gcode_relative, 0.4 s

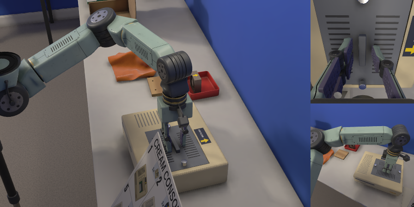R 678 -267 882, 0 0 -100, 100 2 0, 32. Camera 436 -1158 1706, 17 78 -60, 97 -24 -4

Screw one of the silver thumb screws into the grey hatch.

G91 G1 X0.0 Y0.0 Z19.0 A0.0 B0.0 C1.5 S31.5
